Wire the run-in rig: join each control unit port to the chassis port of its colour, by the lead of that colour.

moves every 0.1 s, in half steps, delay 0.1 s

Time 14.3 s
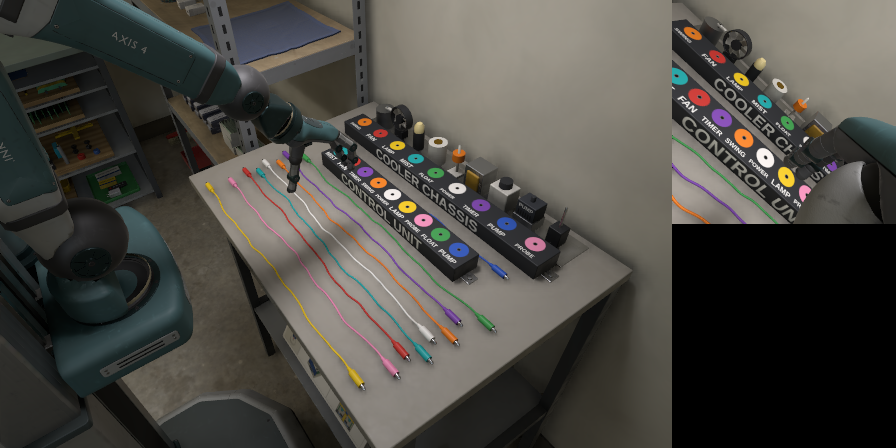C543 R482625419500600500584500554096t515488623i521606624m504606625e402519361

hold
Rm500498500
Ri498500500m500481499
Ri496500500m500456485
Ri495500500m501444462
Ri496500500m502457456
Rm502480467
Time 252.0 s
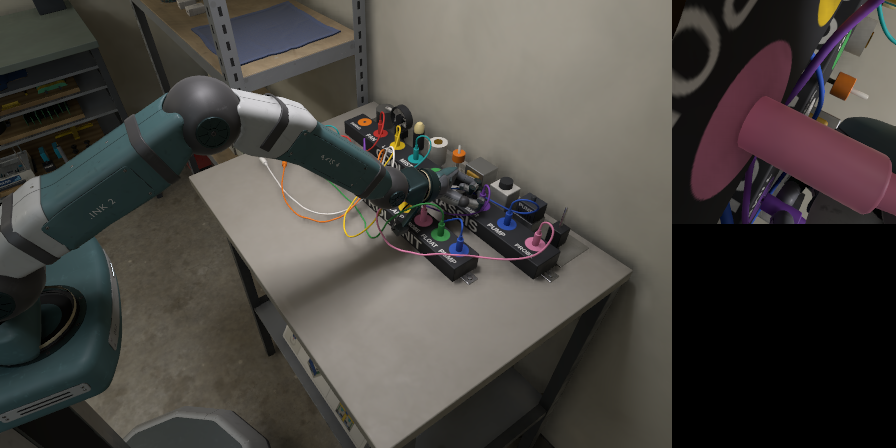C543 R563655428590538478521507597000t515536606i518556610m506545562e452572382

hold
hold
hold
R499516496t505520487i505479484m500500501
R500504498t503510495i502490491m500499505
R500502498t502498500i500504497m500498508
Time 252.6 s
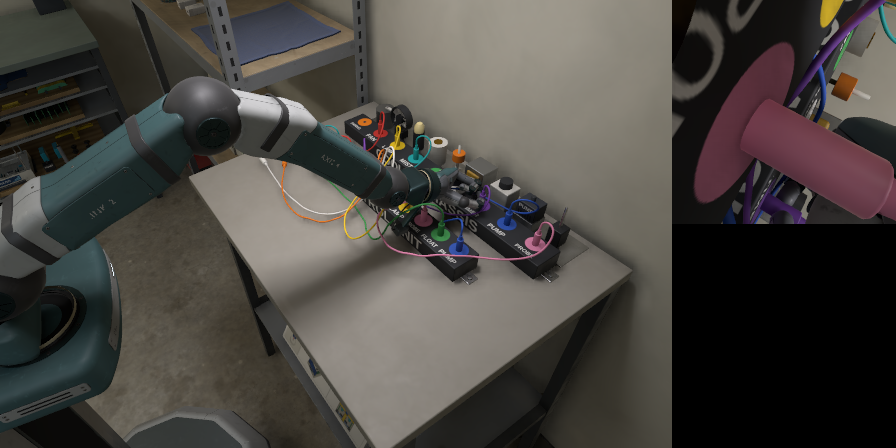C543 R563655428589539478521507597000t516536606i518556610m506545563e452572382

Rt501493500i499509498m500499507
Rt501491501i499509499
Rt501492501i499507500m500500502
Rt501497500i500502500m500500502
R500496500m500500504
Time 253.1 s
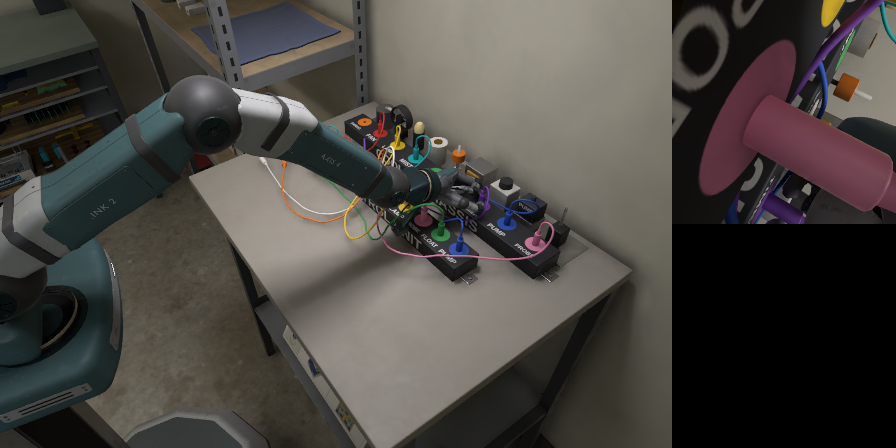C543 R563656428589539478521508597011t517529607i517566607m506543571e452571382

R493478504i500499500
R483452506500498500500
R482420504t500501500
R486400503
R485396505505500503500
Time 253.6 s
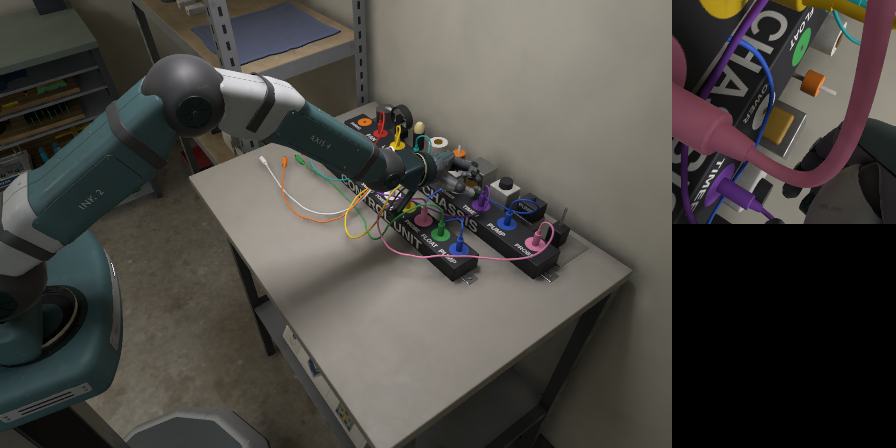C543 R560644429589539479520508598011t518528606i517566608m506543574e448564381

R477404509510502508500
R465436516518506514500
R450470526525508521500
R443492531528508524500
R442496532528510524500
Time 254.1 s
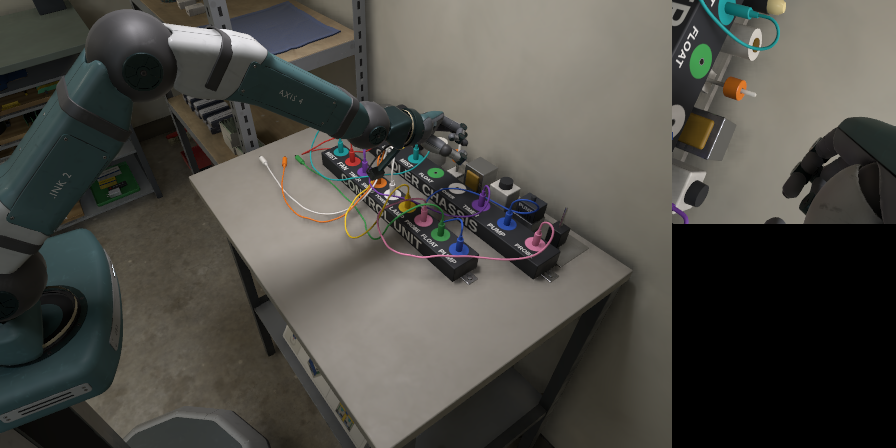C543 R550627433583552482523496597011t518529606i517566608m506543574e438549379

R439496530528510524500
R438496533529510526500
R436498533527510527500
R436498533527510527500
R436496533527510527500
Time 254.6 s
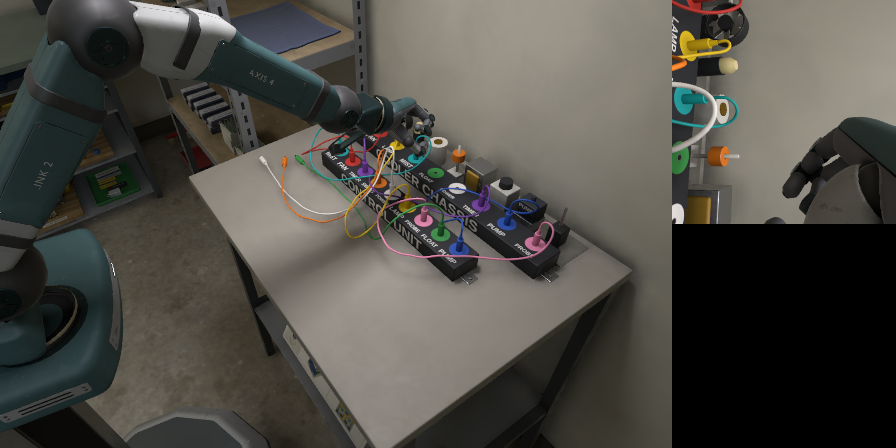C543 R533627442567573491535479592011t518529606i517566608m506543574e431542379

R432496536525510527500
R430498536525510529500
R431498538525512529500
R430498536523512530500
R428498537523512530500
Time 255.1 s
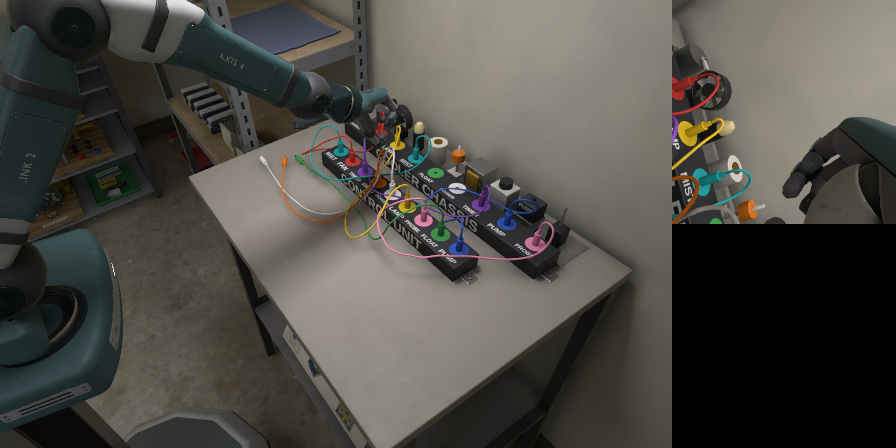C543 R515627451547588504550470581011t518529606i517566608m506543574e423537380

R428498537523512530500
R429500539521512530500
R429500539521514530500
R428498537519514531500
R426498537519514531500
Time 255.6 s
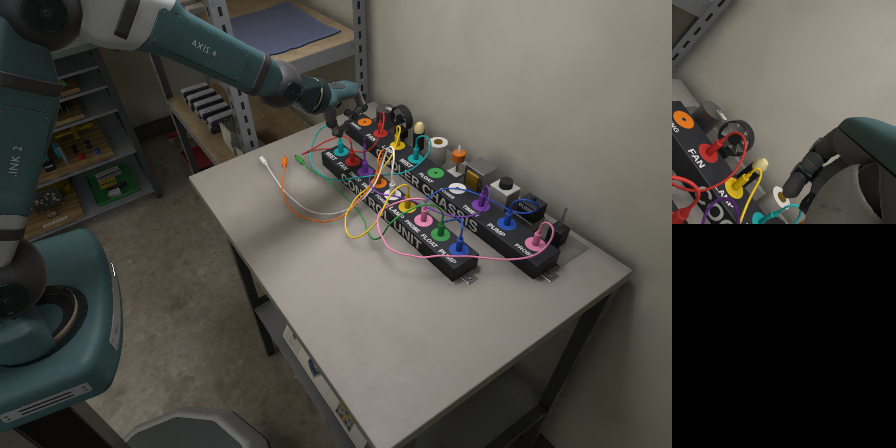C543 R496627461523596518567471568011t518529606i517566608m506543574e416533380

R425500540517514531500
R425502540518514533500
R423506540518516533500
R423516540515516531500
R423532540513514532500
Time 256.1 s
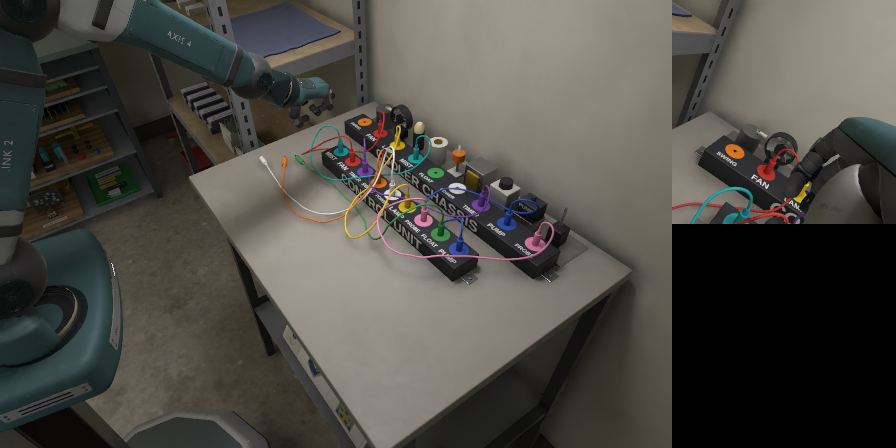C543 R476628471499595532582482554011t518529606i517566608m506543574e410531381

R432560536510512526500
R445584529509508521500
R460600521505504513500
R469602517504502507500
R478588511503500505500
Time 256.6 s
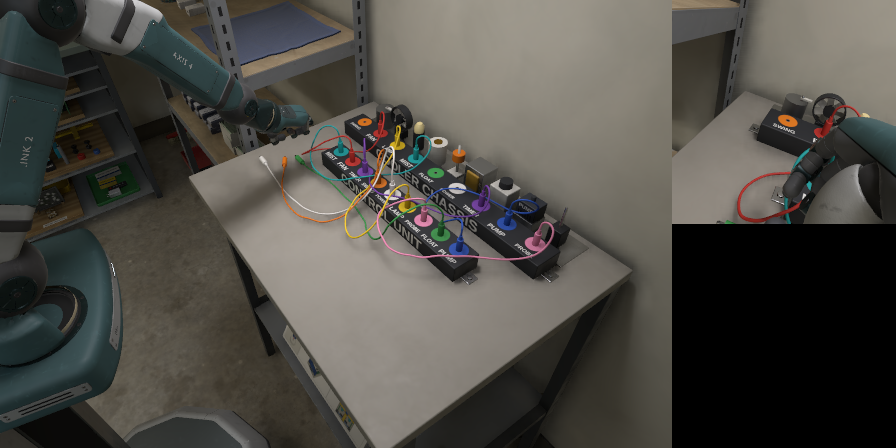C543 R461647479484591539588495547011t518529606i517566608m506543574e411537391

R485568507
R491536504500500502500
R496512501
hold
hold
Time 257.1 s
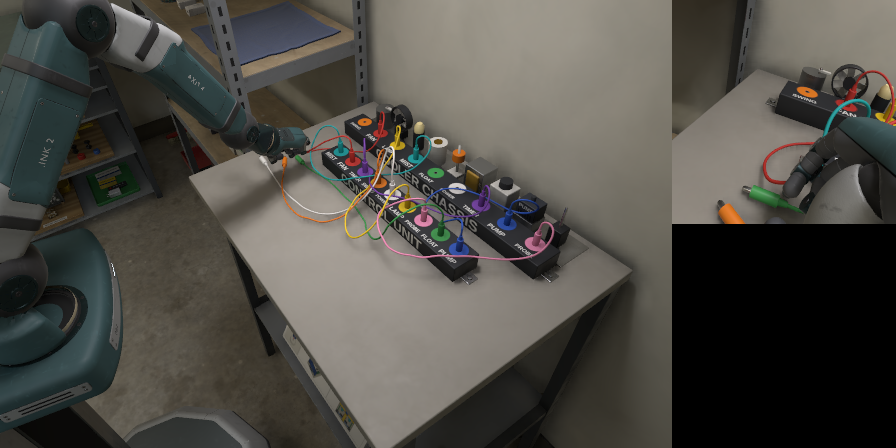C543 R458658480483590540589496546011t518529606i517566608m506543574e414544398

R489518498
R480536494500498500500
R480550494
R487548499500498500500
R494534510500498500500
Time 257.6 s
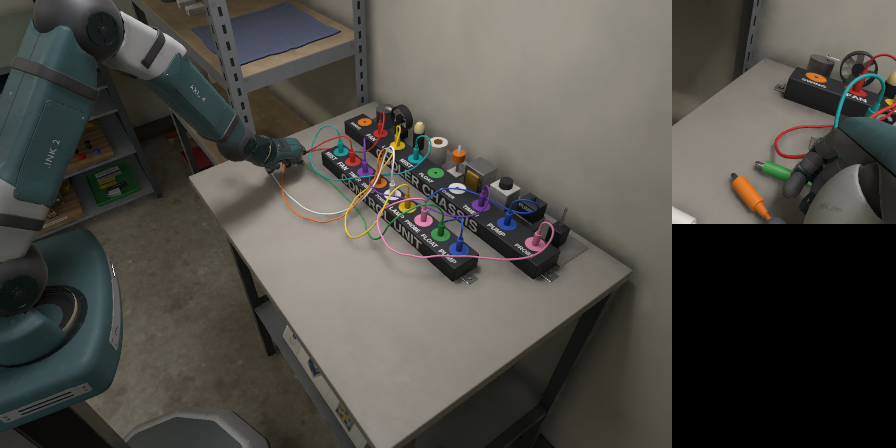C543 R455666479482590540588497547011t518529606i517566608m506543574e415547401

R497514521
R498502527500496500500
R498502527
R500504527t499500500
R501504522502498500500
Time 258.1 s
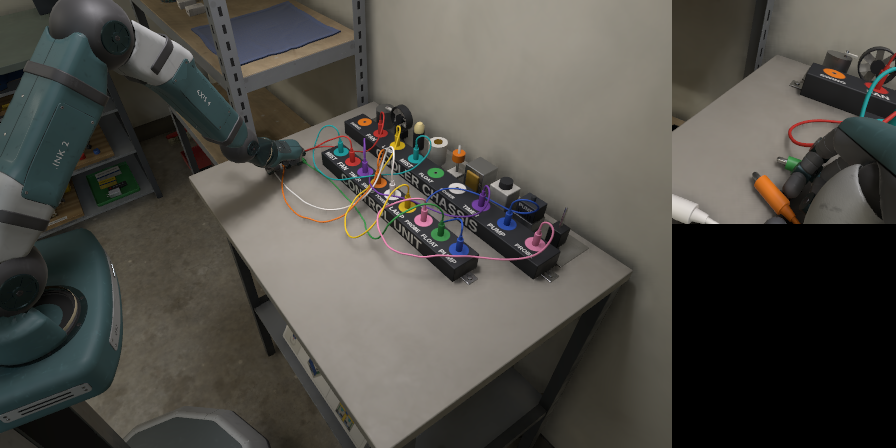C543 R454669485481590539587497550010t518529606i517566608m506543574e415551405

R501504514t499499501
hold
R502504500500500500500
Rt500504501i500495500
hold
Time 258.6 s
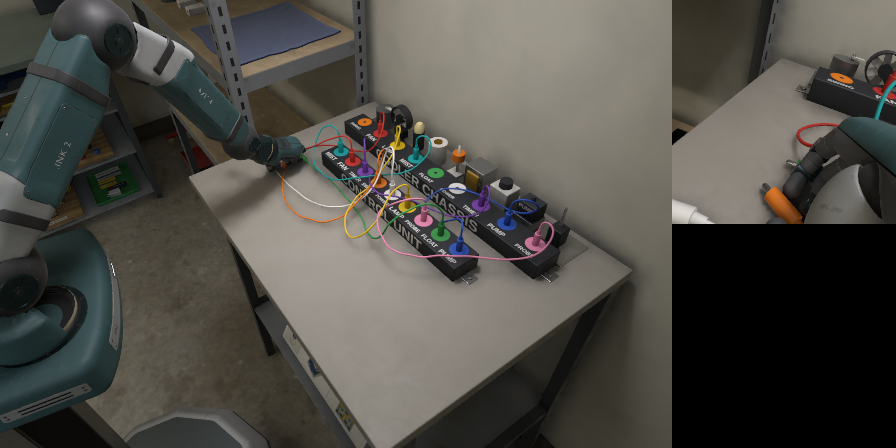C543 R454669487481590540586496550010t517529606i517566608m506543574e415552406

hold
R502506500t500503500i501495500
Ri501495500
Rt499500500i500499500
Rt500506497i501492496m500500498
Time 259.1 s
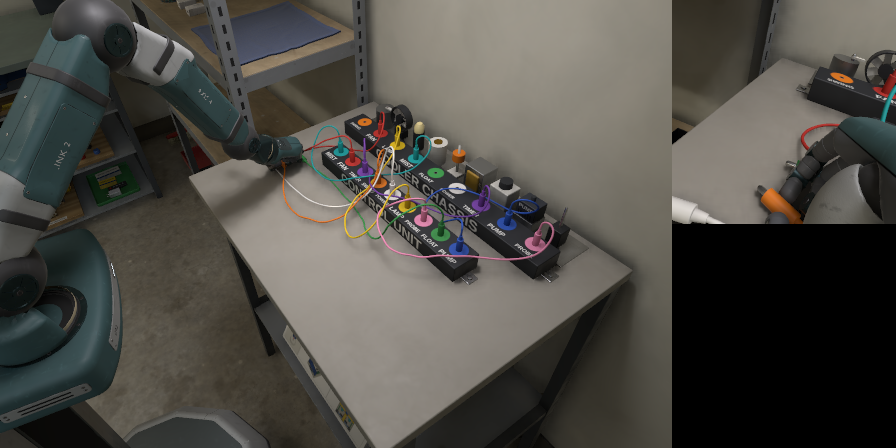C543 R454669487481590540586496550004t518533606i518559608m506543574e415552406

Rt501515493i503485491m500500497
Rt502521489i504480487m500500497
Rm500500497
Ri504482488m500500497
Rt503520489i504481487m500500497
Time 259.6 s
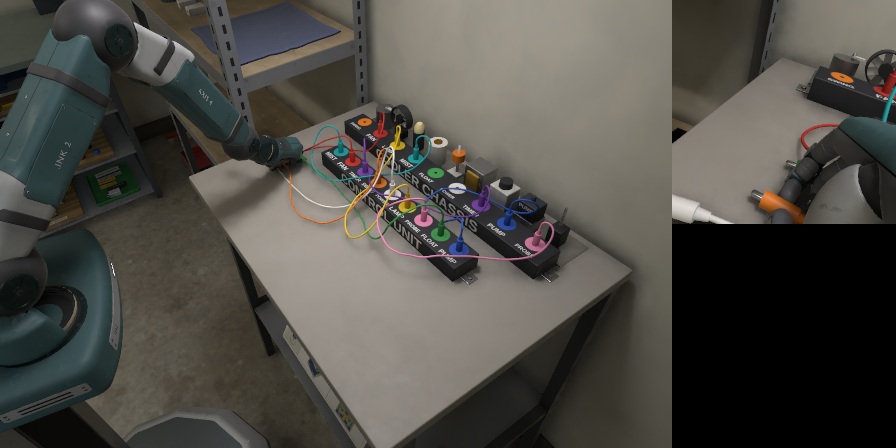C543 R454669487481590540586496550000t518535605i519557607m506543571e415552406

Rm500500497
Rm500500497
R500500500
R501486496500498498500m500500497
R501466494499496494500
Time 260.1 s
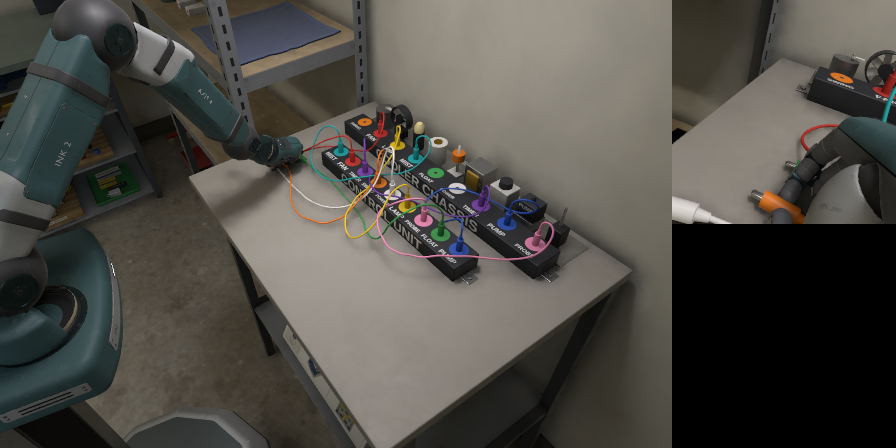C543 R454669487481590539586496550000t518536605i519557608m506543566e415552406

R501448496497488486500t503517490i504483489m500500497
R500438502493480479500t502513493i503486492m500500497
R499436504492474475500t501509496i502490495m500501498
R499434504491472471500
R499434504491472471500i502490494m500502500
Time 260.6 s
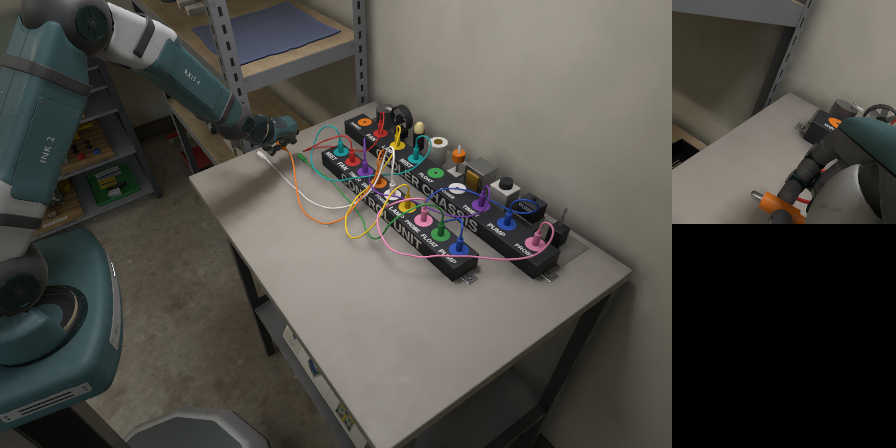C543 R455655487490594533576486563000t517536606i518557608m507544562e412545400

R499434506492474473500
R499434506492474473500
R499436504491474471500
R501440506491474471500
R506444509491476471500
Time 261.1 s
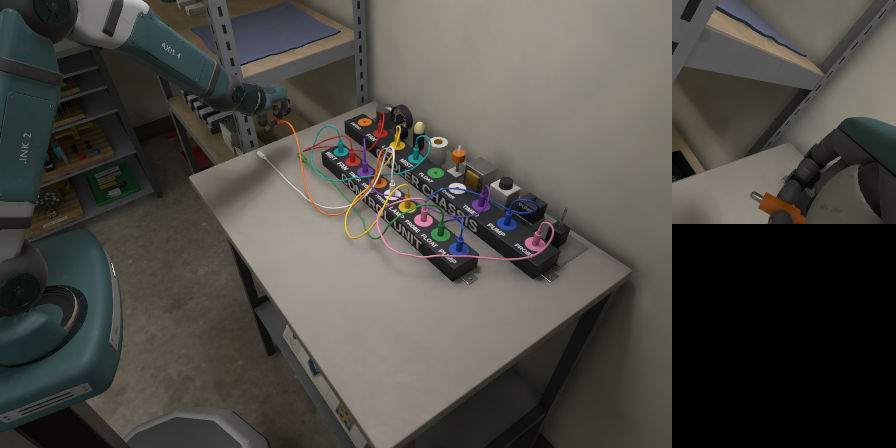C543 R455638488509596525553474580000t517536606i518557608m507545562e407537393

R513448511491476469500
R519456512491476469500
R526464517491478469500
R533472521491480469500
R543480525489480468500t502511494i502489493
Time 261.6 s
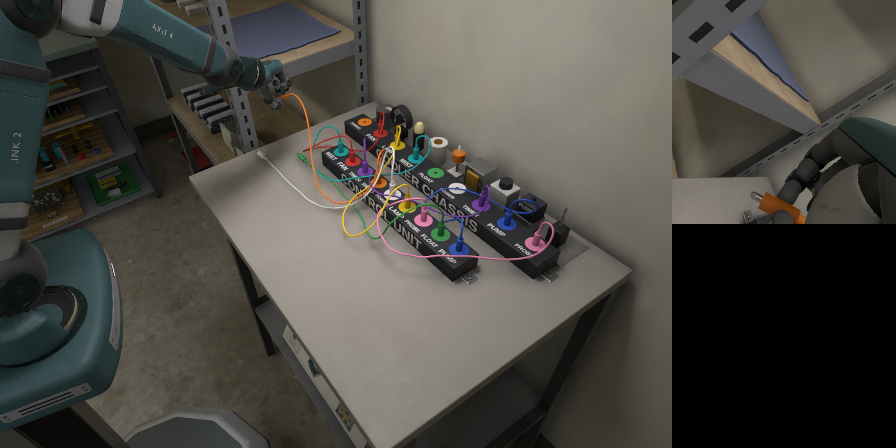C543 R461626491531593521528470591000t517536606i518557608m507545562e405534390

R549486528488480466500
R554494531490482465500t503513493i503487491
R559498534490484465500t503515492i503485490
R561500533488484466500t503517490i504483488
R560498531488484466500t503519489i504482487
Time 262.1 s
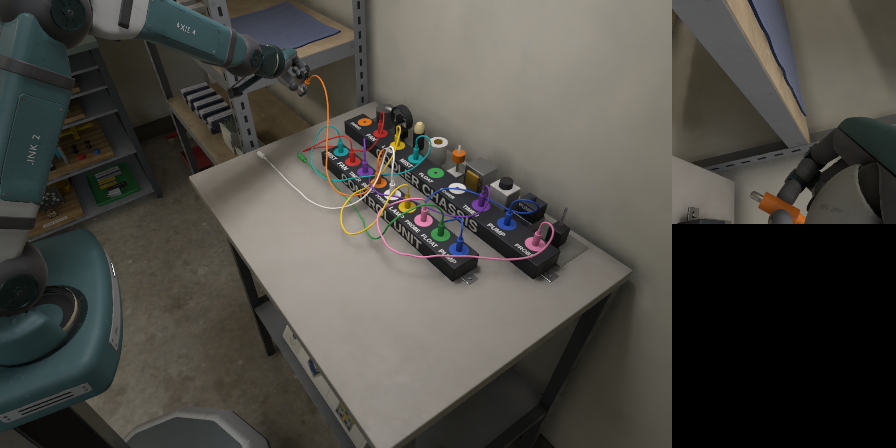C543 R475623499554582519503475597000t517536606i519556608m507545562e409539395

R560498531488484466500t504521487i504480485
R560500531488484466500
R560500531488484466500
R560500531488486466500
R560506531486486466500
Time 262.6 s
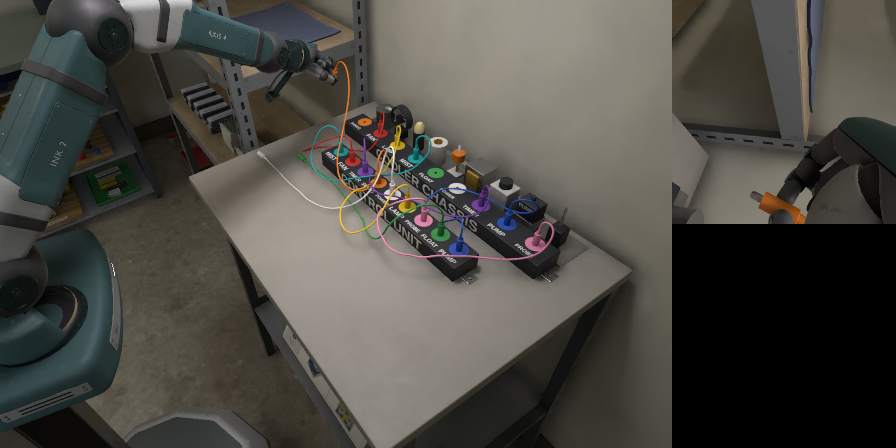C543 R492623508574564520484489598000t517536606i519557608m507545563e416549402

R558516532486486466500
R556536530489488468500
R551554525489490472500
R537560518494494481500
R521554512495496489500
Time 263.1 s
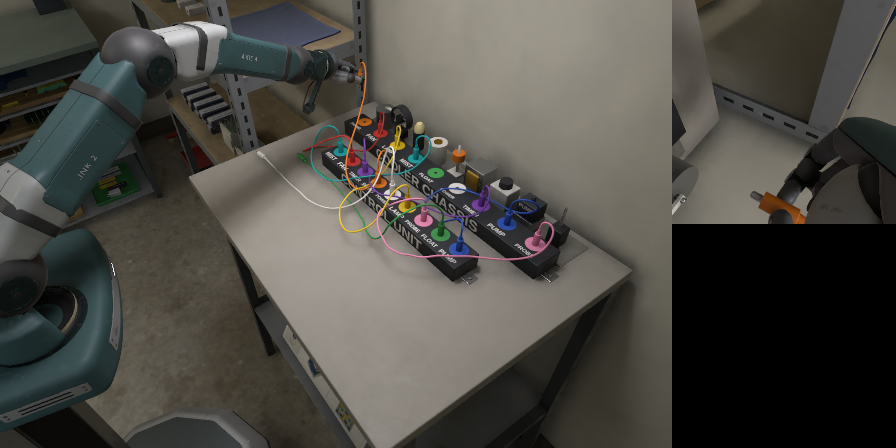C543 R507630516587545522473506596000t517536606i519557608m507545563e424565410

R508532506t504519488i504481486
Rt503515492i503484490m500500499
Rt502511494i502488493
Rt503509495i502490494
hold
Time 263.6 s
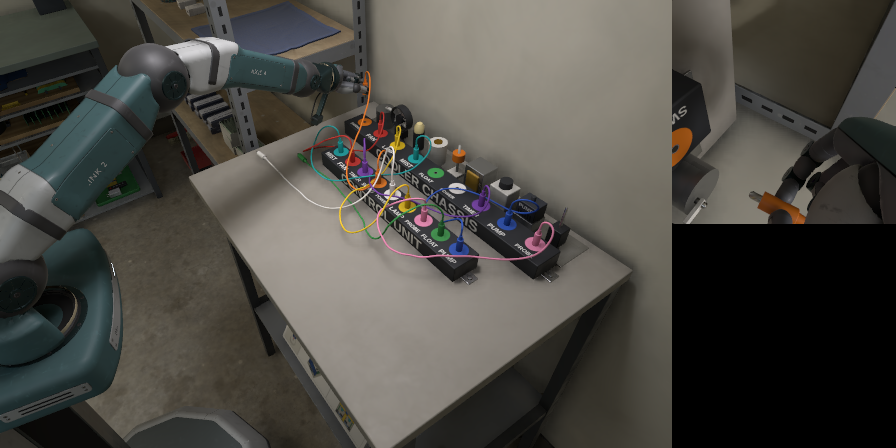C543 R509636517588542522472508596000t517536606i522556609m507545562e426572412

hold
hold
hold
R500520498
R500542498
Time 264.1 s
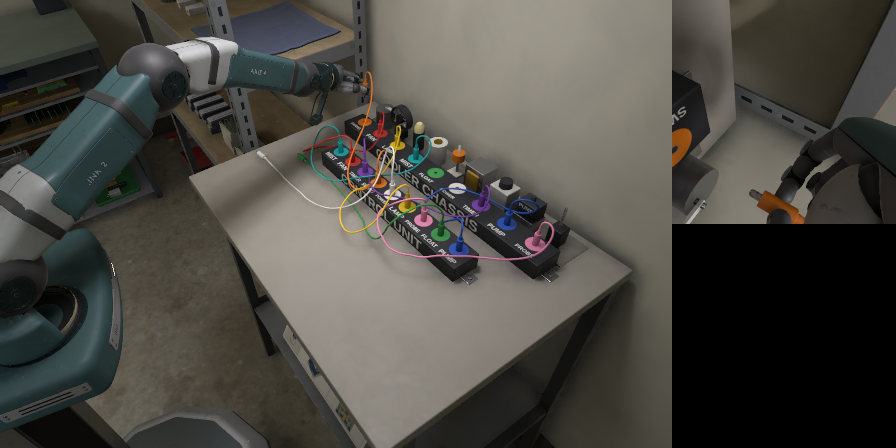C543 R509636517588542522472508596000t518536606i520556609m507545562e426572412

R500560498
R500564500
R500556498
R500542498
R500524498
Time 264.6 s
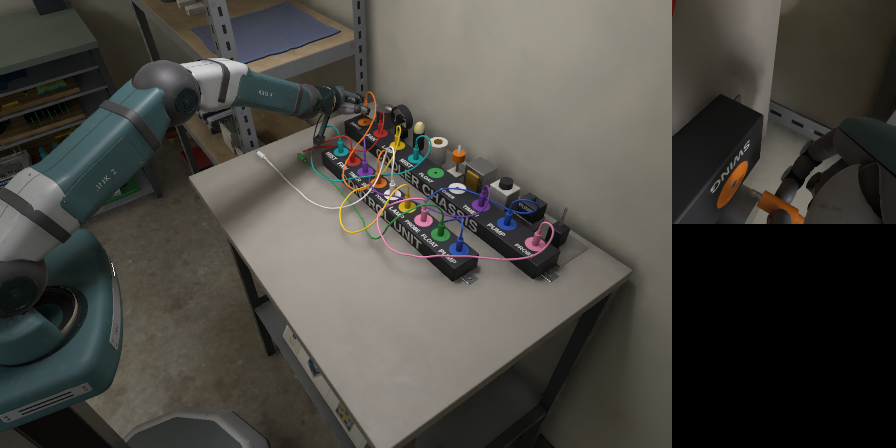C543 R509651516588542522472508596000t518536606i520556609m507545562e428579415

R498514500
R497506497
R495504495t502511494i500489493m500500501
R492504494t503513493i501487492
R492504494t503515491i502485490
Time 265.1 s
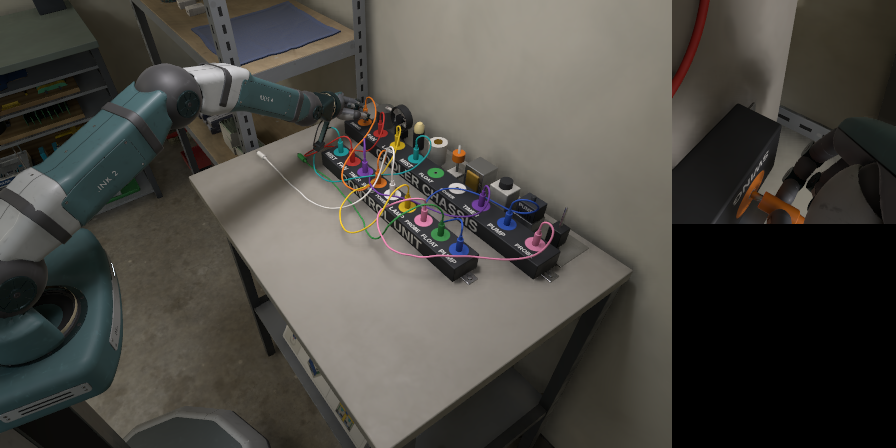C543 R508653516588542522472508596000t517535606i519556608m507545562e428581415

R495504497t504517490i504484489
R498508498t503519488i504482487
R501510496t504521487i505480486
R502510491
R502510491
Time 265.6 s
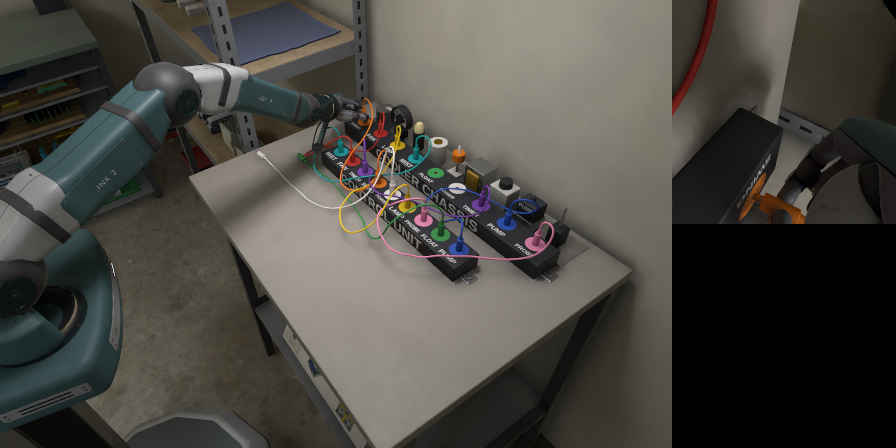C543 R508653515588542523472508596000t518536606i518557609m507545562e428580415

Ri505480485
hold
hold
R501514494
R501518494
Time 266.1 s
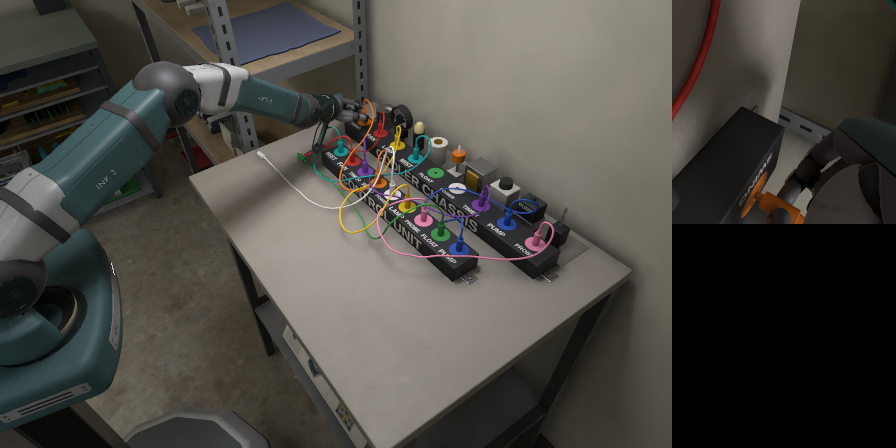C543 R508653515588542523472508596000t518536606i518557609m507545563e428580415

R501522494
R501522494498500500500
R499526494
R499528494
R499532494t502520487i505479484
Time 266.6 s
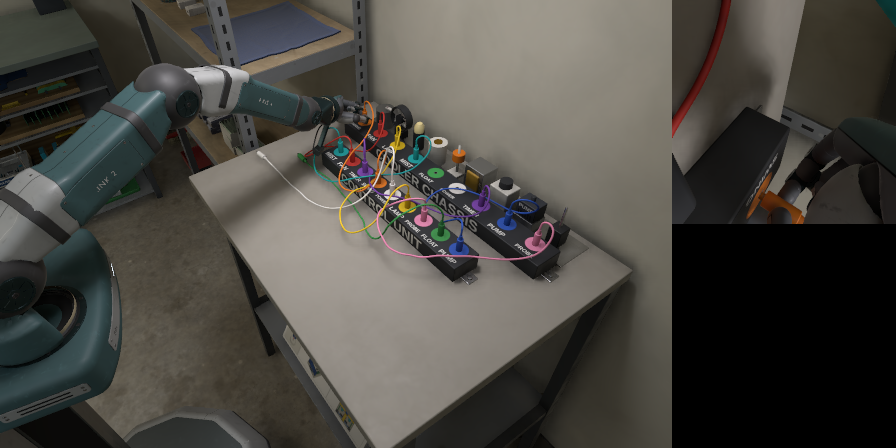C543 R508654514588541523472507596000t518537606i518557609m507545563e428581415

R499534494
hold
R501526494
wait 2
R499514496t502510494i503488493
R500504498t501500500i500499500
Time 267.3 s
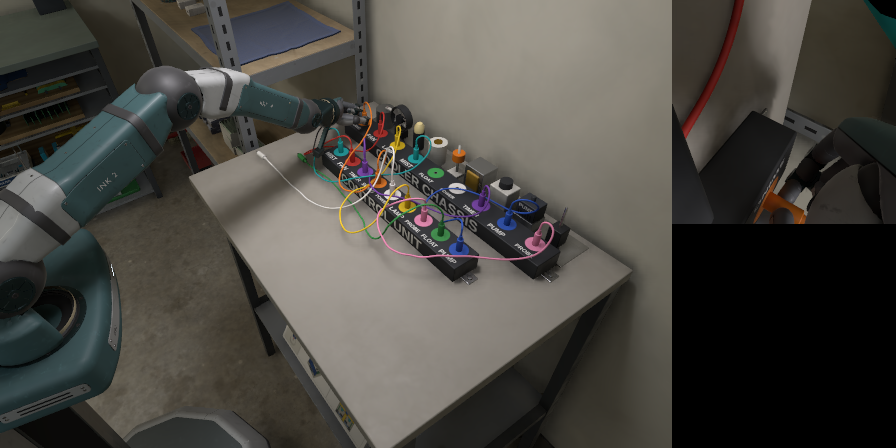C543 R508656515588541523472507596000t517537605i518558609m507545563e428582415

R500502498t499498500i499502500
Rt499496500i496503499
Rt500492501i498508498m500499503
Rt500491502i499507498m500499506
Rt501495501i500505499
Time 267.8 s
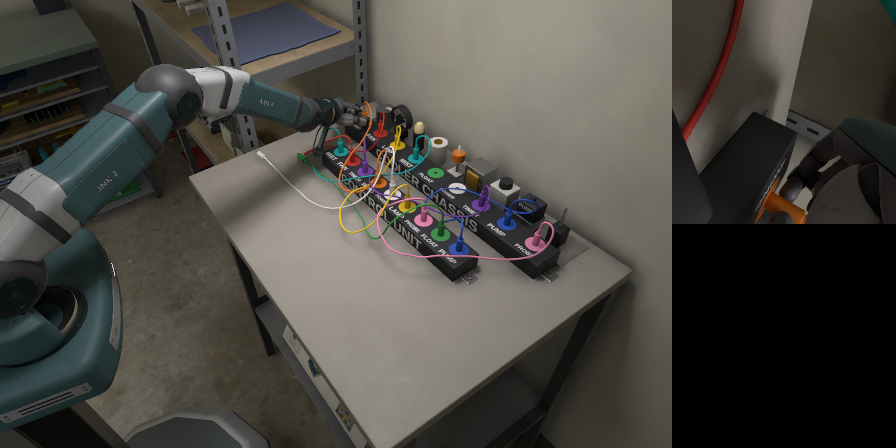C543 R508656514588542522472508596006t516533605i518562609m507545563e428581415

R498496500t501499500i500500499m500500506
R491476498i500498500m500500506
R483452496500498500500m500499505
R483422496
R487404497
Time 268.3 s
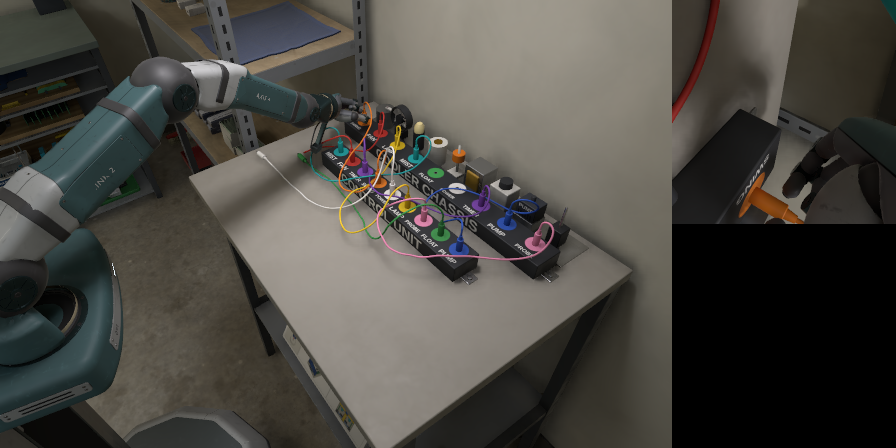C543 R506651514588542523471508595011t518529606i517565608m507544573e427576414

R488400494503502505500m500500501
R484410491505504513500
R475440489507508523500
R469470489511512530500
R466490487511514532500
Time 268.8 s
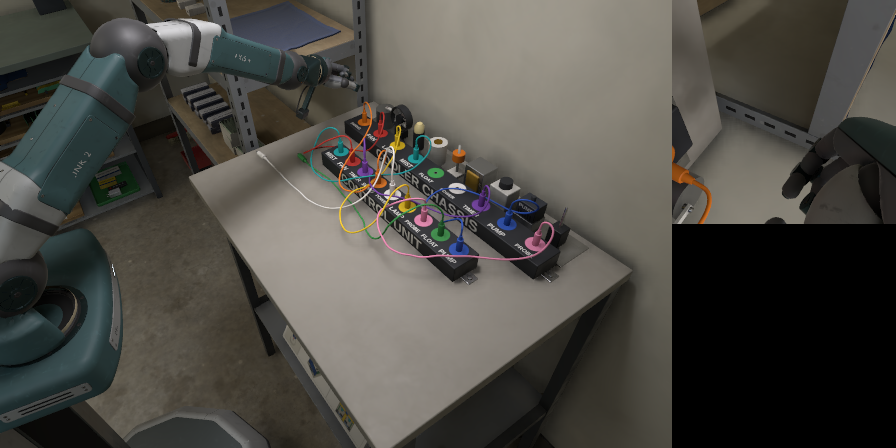C543 R501629512585549522473503596010t518529606i517565608m507543574e422560408

R466496485511514532500
R464498486512516534500
R464498486512516534500
R464496486511516532500
R462496484511516532500
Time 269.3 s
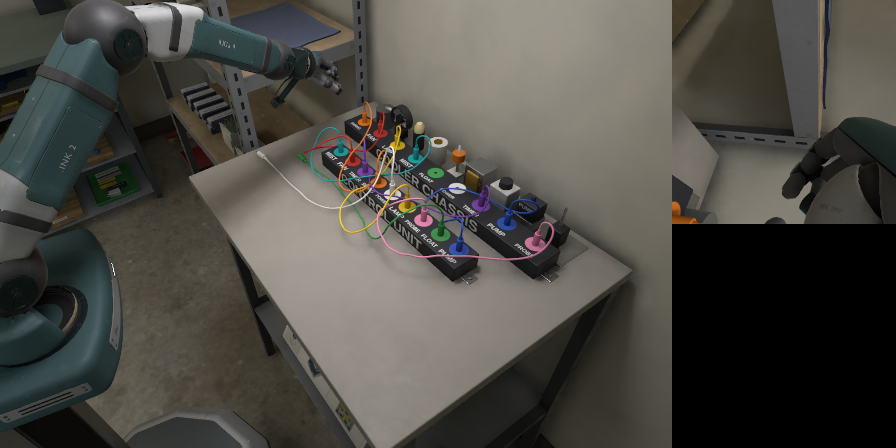C543 R491628509569570518488486598010t518529606i517565608m507543574e418553405

R462496484511518532500
R462498484511518532500
R462498484509518533500
R462498484509518533500
R462498484509518531500
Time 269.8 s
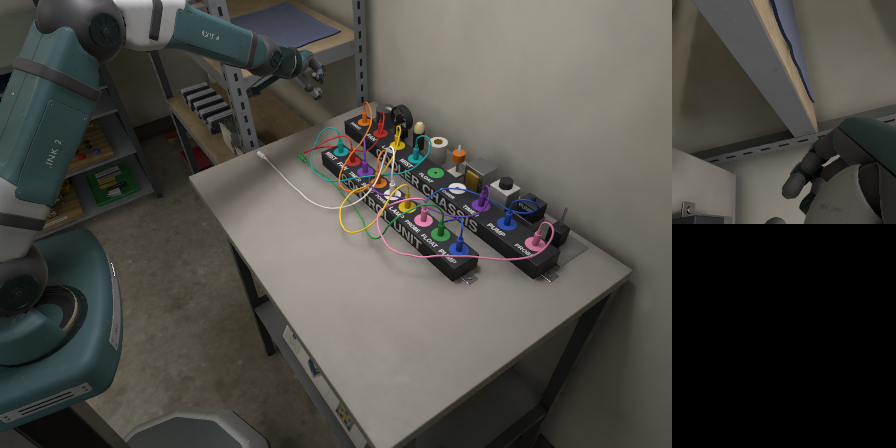C543 R481628504549585517509476597010t518529606i517565608m507543574e414547401

R460498485509518531500
R460498485509520531500
R459500483509520533500
R461498482509520531500
R462498484507520531500
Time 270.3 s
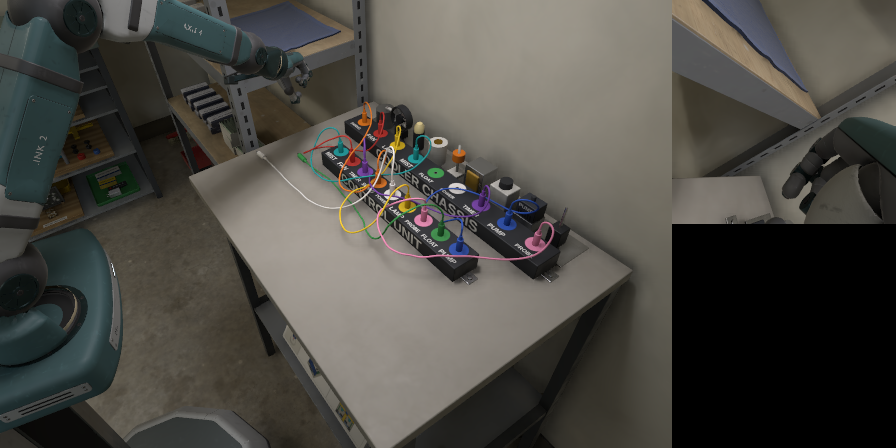C543 R471628501529594518531473591010t518529606i517565608m507543574e410541397

R462498484507522531500
R459502483507522531500
R459504483507522529500
R457508483507522529500
R457516481507522529500
